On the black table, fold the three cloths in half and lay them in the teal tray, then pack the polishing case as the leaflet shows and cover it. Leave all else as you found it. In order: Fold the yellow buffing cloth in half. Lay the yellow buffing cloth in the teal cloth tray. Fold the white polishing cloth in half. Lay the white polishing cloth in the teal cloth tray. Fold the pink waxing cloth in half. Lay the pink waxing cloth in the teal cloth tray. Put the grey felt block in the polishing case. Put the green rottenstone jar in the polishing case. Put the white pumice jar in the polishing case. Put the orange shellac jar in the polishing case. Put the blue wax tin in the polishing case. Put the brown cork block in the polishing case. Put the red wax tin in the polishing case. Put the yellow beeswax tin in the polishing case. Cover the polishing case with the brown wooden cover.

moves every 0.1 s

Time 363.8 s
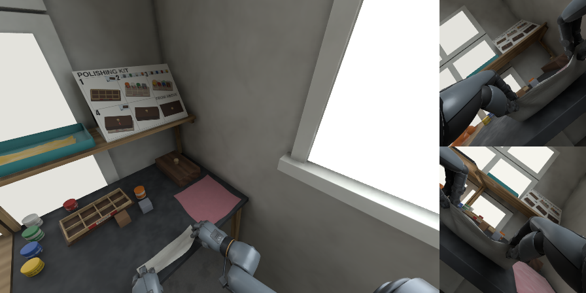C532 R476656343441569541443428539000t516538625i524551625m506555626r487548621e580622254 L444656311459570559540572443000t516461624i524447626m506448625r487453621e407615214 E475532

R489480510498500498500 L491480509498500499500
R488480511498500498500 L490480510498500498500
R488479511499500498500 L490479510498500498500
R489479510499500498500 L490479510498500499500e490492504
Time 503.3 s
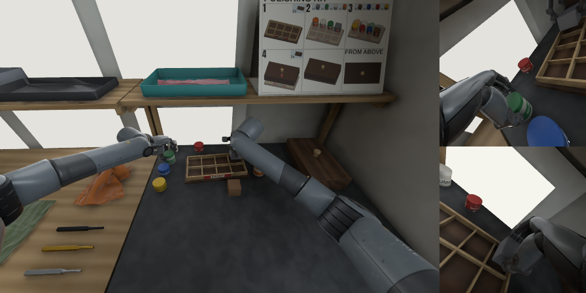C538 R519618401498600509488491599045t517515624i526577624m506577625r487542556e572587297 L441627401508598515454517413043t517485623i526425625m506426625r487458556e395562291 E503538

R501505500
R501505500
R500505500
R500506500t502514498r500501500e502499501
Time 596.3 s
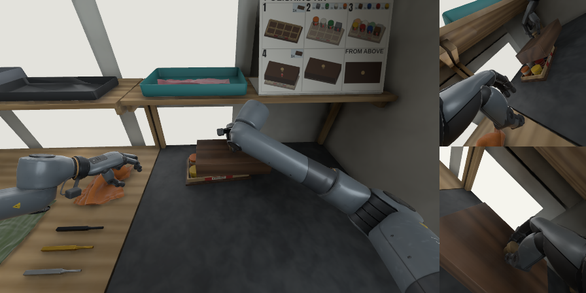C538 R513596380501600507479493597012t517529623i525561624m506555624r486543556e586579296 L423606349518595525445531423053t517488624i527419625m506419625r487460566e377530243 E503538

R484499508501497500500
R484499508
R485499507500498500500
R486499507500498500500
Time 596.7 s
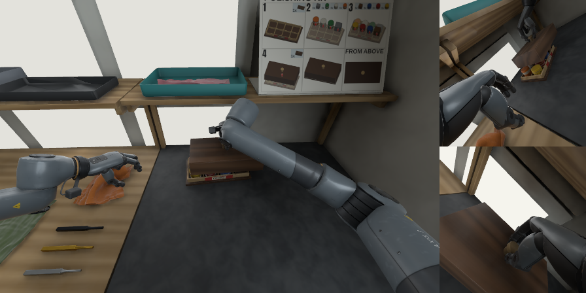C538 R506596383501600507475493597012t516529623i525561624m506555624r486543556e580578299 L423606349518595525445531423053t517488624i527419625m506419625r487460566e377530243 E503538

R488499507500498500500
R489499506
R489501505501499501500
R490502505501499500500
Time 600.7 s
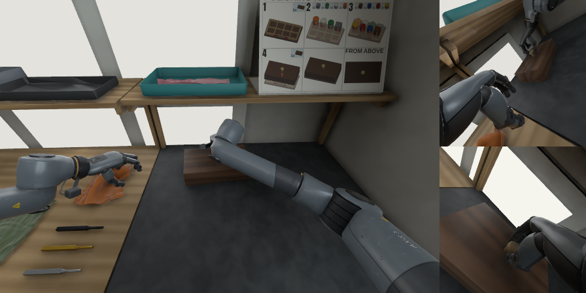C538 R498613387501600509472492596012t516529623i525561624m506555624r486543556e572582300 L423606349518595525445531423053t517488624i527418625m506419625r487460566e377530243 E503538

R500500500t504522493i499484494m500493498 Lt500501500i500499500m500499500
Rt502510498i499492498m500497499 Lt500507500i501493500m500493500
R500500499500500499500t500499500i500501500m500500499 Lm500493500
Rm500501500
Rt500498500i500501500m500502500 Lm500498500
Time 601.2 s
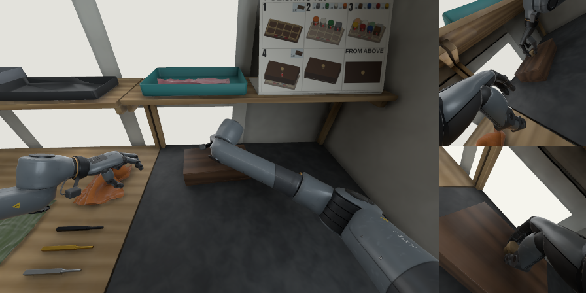C538 R498613387502600509472492596016t517528623i525563625m506557625r486543556e572582300 L423606349518595525445531423066t517495624i527412625m506412625r487460566e377530243 E503538

R500500500t499498500i500501500m500502500 Lt500501500
Rt499496500i500503500m500504500
Rt500490500i501510499m500515499r500498504
Rt500483500i501514499m500520499r500497506
Rt501476500i502516500m500521500r500498508
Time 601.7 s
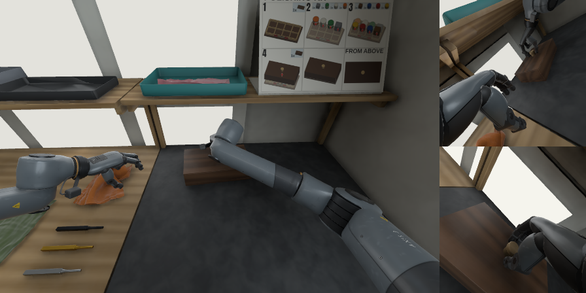C538 R498613387502600509472492596036t517519623i526573624m506571624r487541560e572582300 L423606349518595525445531423067t517495624i527412625m506412625r487460566e377530244 E503538

Rt501473499i502516501m500518501
Rt501477498r500500504
Rt500485498
Rr500500502
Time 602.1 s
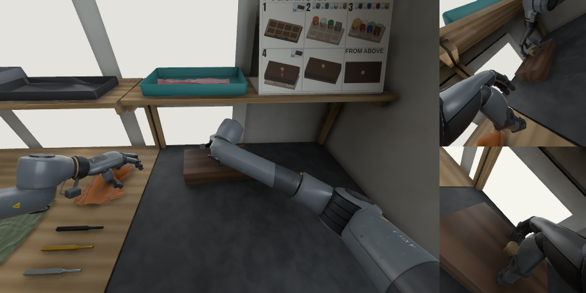C538 R498613387502600509472492596081t517491622i527588625m506588625r487540566e572582300 L423606349518595525445531423067t517495624i527412625m506412625r487460566e377530243 E503538

Rt499500500
Rt500510502
Rt500512502
Rt500512502
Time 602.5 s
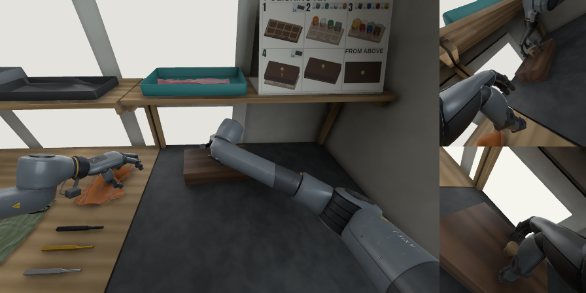C538 R498613387502600509472492596075t517497623i527588625m506589625r487540567e572582300 L423606349518595525445531423067t517495624i527412625m506412625r487460566e377530244 E503538

Rt500509501
Rt500508501
hold
hold
hold
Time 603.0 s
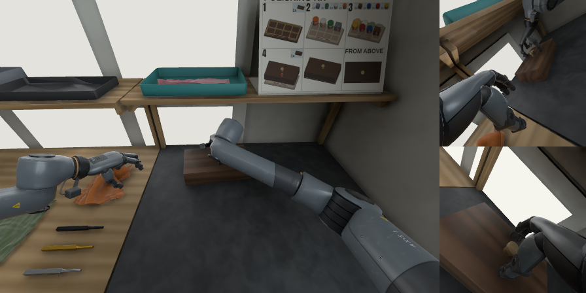C538 R498613387502600508472492596069t517503624i527588625m506589625r487540567e572582300 L423606349518595525445531423067t517495624i527412625m506412625r487460566e377530244 E503538

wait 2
R500501501
Rt501503500
R500500500
Rt501502500
R501499500t501500500
Rt500499500
R500494500
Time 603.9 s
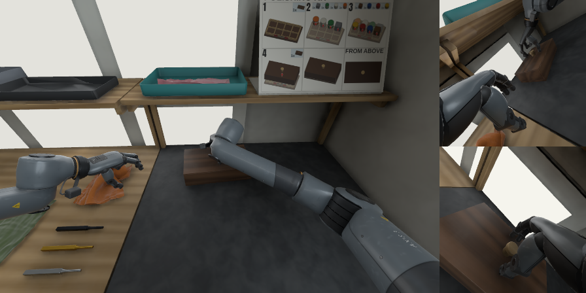C538 R498612387502600509472492596067t518505624i527589625m506589625r487540567e572582300 L423606349518595525445531423067t517495624i527412625m506412625r487460566e377530243 E503538

R499487499
R500483498t499500500
R501484497
R503485495500500501500 L501499499
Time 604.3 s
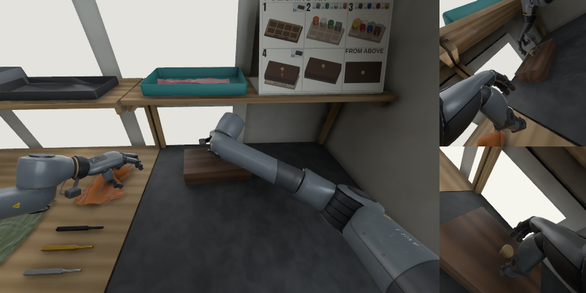C538 R498607386502600509472492596068t517504624i527589625m506589625r487540567e573580301 L423606349518595525445531423067t517495624i527412625m506412625r487460566e378530244 E503538

R506487491501501501500 L501498497500499500500
R510488486502501502500 L501497496500498500500
R514489483503501502500 L502497495500497500500
R517490480504501503500 L503497495500497500500
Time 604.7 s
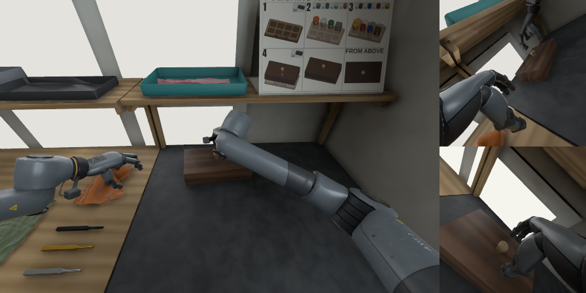C538 R502601381500599512474488596068t517504624i527589625m506589625r487540567e579582298 L423605348518595526447531421067t517495624i527412625m506412625r487460566e378529242 E503538

R520492478504501503500 L502497494500497500500
R521494479503501502500 L502497494500497500500
R520495480502501501500 L502496494500497500500
R519496481502502501500e522502485 L502496494500497500500
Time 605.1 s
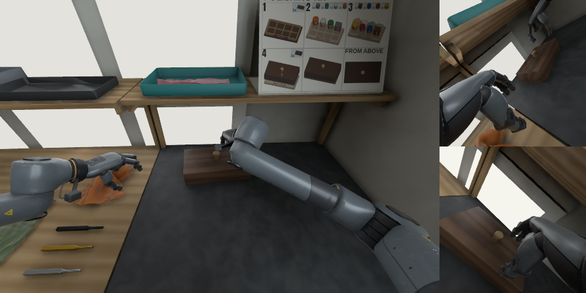C538 R511598372496598517476482595068t517504624i527589625m506589625r487540567e590585291 L424604346517595526451531419067t517495624i527412625m506412625r487460566e378528238 E503538

R520497481 L502497493500497500500
R521497481501501500500 L503497493500497500500
R521497481501501500500 L503496493500497500500
R521497481501502501500 L503496493500496501500
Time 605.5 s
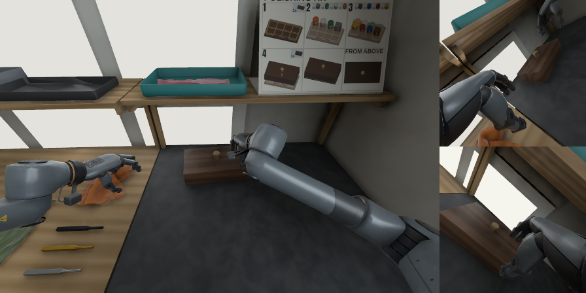C538 R519597364496598520478480595068t517504624i527589625m506589625r487540567e599586283 L425602343515595527455531417067t517495624i527412625m506412625r487460566e379527235 E503538

R522497482502502501500 L503496493500496501500
R522497482 L503495493500497500500
R522498482501502500500 L503496493500497500500
R522498483501502500500 L502496493500496500500
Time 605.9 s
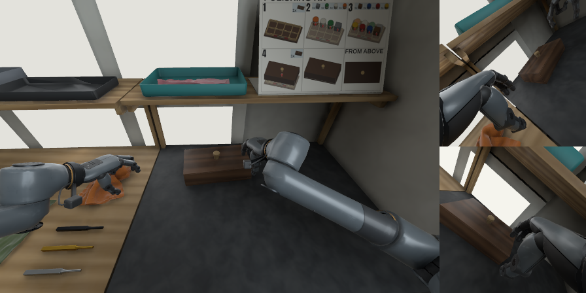C538 R529596357495597523481477595068t517504624i527589625m506589625r487540567e607587274 L426600340513595528459531414067t517495624i527412625m506412625r487460566e379526231 E503538

R523498484501502500500 L502496493500496500500
R523498484 L502496493500497500500
R522499485500502500500 L503496493500497500500
R522499486501502500500e517491476 L503496493500497500500
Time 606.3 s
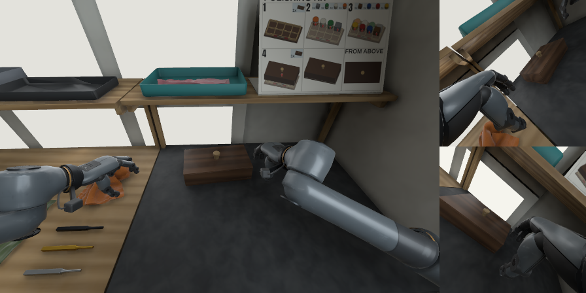C538 R539595350496597524483475596068t517504624i527589625m506589625r487540567e615586264 L427599337512595529463531412067t517495624i527412625m506412625r487460566e380525227 E503538

R521499486 L502497494500497500500
R520499487500501500500 L502497494500497500500
R520500488500502499500 L502497494500497500500
R519500489500502499500 L502497495500497500500e504492497
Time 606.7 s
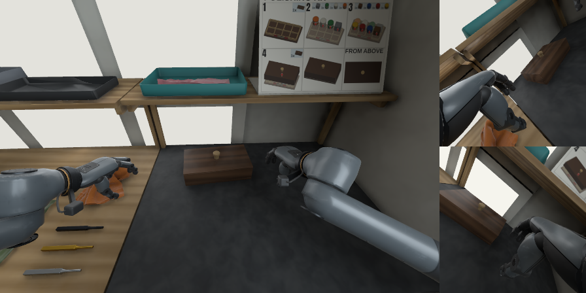C538 R548595344496597525486474596068t517504624i527589625m506589625r487540567e621582253 L428597334511595529467531411067t517495624i527412625m506412625r487460566e382525224 E503538

R518499490e502508478 L501497496500497500500e505489499
R515498492501501500500e481544482 L501498496499498500500e504490499
R514499493e455573486 L502498496e504492499
R512501495500502500500e453563492 L501499497500499500500
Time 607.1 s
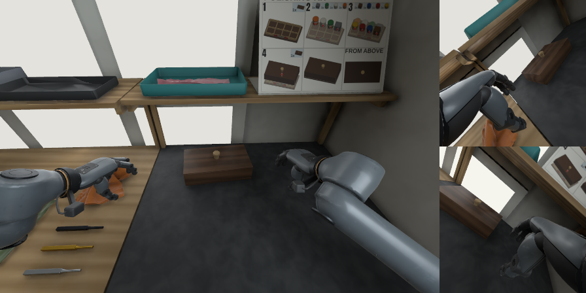C538 R555594340496596526487474596068t516504624i527589625m506589625r487540567e613598245 L429596332510595529470531410067t517495624i527412625m506412625r487460566e383520223 E503538

Re473530498
hold
hold
hold
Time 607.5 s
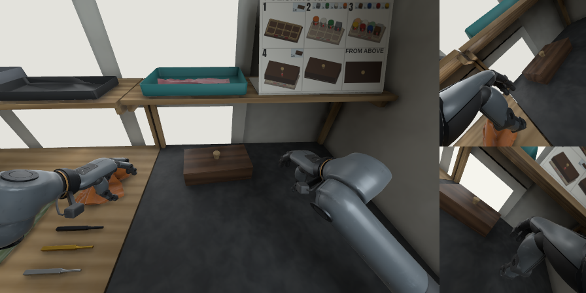C538 R556595340497597526488474596068t517504624i527589625m506589625r487540567e607605244 L429596332509595530471531409067t517495624i527412625m506412625r487460566e384520223 E503538

R500500499
hold
R500500500
hold
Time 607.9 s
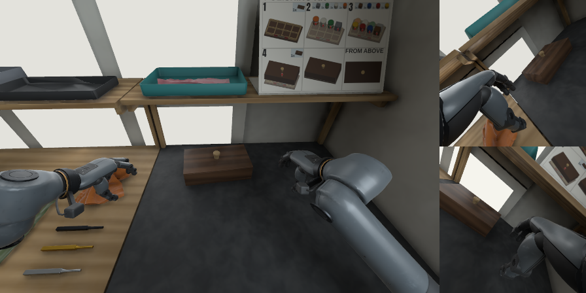C538 R556595340497597526488474596068t517504624i527589625m506589625r487540567e607605244 L429596332509595530471531409067t517495624i527412625m506412625r487460566e384520223 E503538

hold
hold
hold
hold
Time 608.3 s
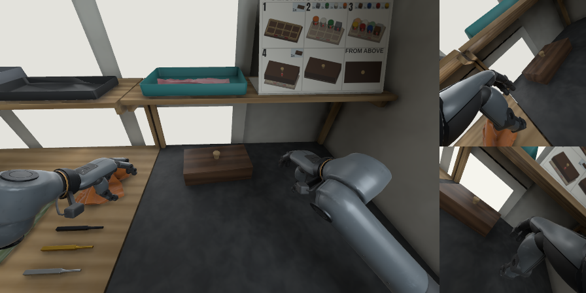C538 R556595340497597526488474596068t517504624i527589625m506589625r487540567e607605244 L429596332509595530471531409067t517495624i527412625m506412625r487460566e384520223 E503538

hold
hold
hold
hold
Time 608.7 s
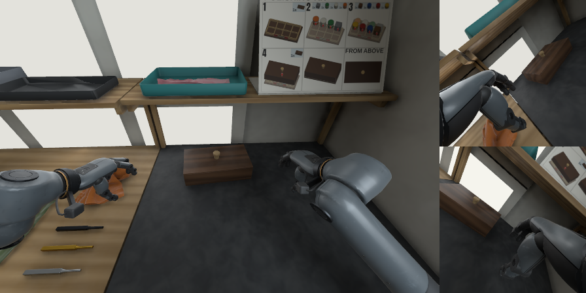C538 R556595340497597526488474596068t517504624i527589625m506589625r487540567e607605244 L429596332509595530471531409067t517495624i527412625m506412625r487460566e384520223 E503538

done
